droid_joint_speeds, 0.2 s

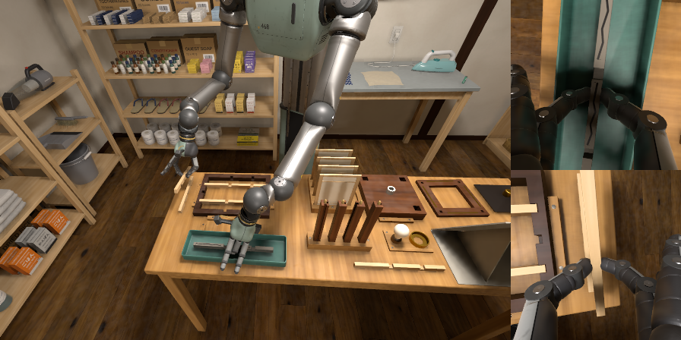R joints 5 14 -15 95 -31 -68 106, 562 -177 85, 42 6 -91, 51 -84 18, 5, tips 0 -12 144, 23 84 143, 0 11 146, -23 81 144. L joints 31 3 3 47 -34 -57 61, 677 182 34, 28 -26 -92, -83 -55 -10, 5, tips 0 12 144, 23 -84 143, 0 -11 146, -23 -84 143. Torso joints 921. Base. Camera 961 526 794, -57 -46 -69, -60 80 -4

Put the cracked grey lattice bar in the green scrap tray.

[0.00, 0.00, 0.00, 0.01, 0.00, 0.00, 0.00, 1.00, 0.000, 0.000, 0.000, 0.000, 0.000, 0.000, 0.000, 0.000, 0.000, 0.000, 0.000, 0.000, 0.03, 0.01, -0.05, -0.17, 0.09, 0.13, -0.08, 0.98, 0.000, 0.098, 0.048, 0.000, 0.013, 0.013, 0.000, -0.148, 0.090, 0.000, 0.009, 0.008, 0.000, 0.000, 0.000, 0.00]
